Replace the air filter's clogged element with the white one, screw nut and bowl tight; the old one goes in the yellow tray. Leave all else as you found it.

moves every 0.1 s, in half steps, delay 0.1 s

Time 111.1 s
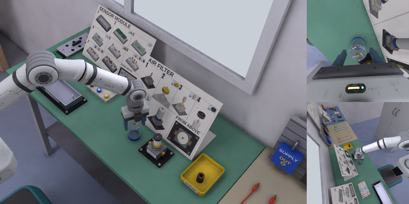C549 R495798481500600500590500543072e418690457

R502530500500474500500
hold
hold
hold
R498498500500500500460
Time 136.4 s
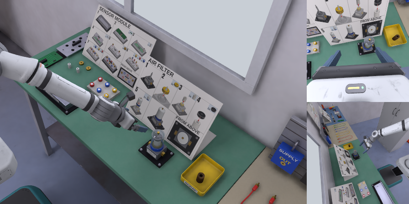C549 R497757458549577541565500424110e390661433

hold
hold
hold
hold
hold
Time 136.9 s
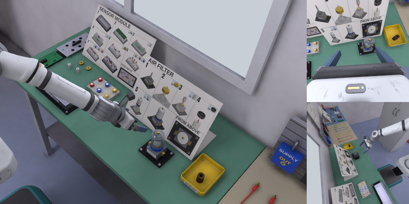C549 R497757458549577541565500424110e390661433

done
